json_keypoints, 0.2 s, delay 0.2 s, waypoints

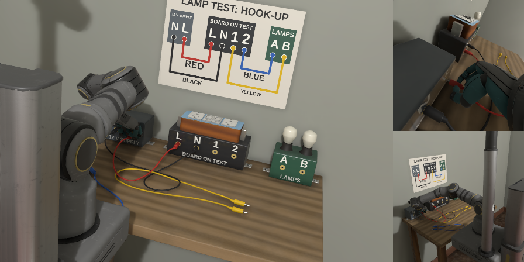R 634 93 34, 42 3 -91, -2 -100 -4, 2, tips 14 28 90, 15 47 91, 6 38 53. Base. Camera -638 -376 596, 92 19 -35, 25 -96 13
{"arm": {"points": [583.9, 89.7, 143.5, 634.0, 103.6, 34.8, 633.6, 81.9, 34.0], "thumb": [14.3, 28.0, 90.2], "index": [15.4, 47.2, 91.5], "middle": [5.8, 37.6, 52.7]}, "base": [0.0, 0.0, 0.000]}

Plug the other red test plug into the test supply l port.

{"arm": {"points": [591.8, 90.6, 145.0, 642.4, 104.1, 36.6, 642.2, 84.1, 35.9], "thumb": [17.3, 43.4, 82.2], "index": [18.8, 32.3, 82.7], "middle": [5.8, 37.4, 53.7]}, "base": [-0.1, 0.0, 0.000]}
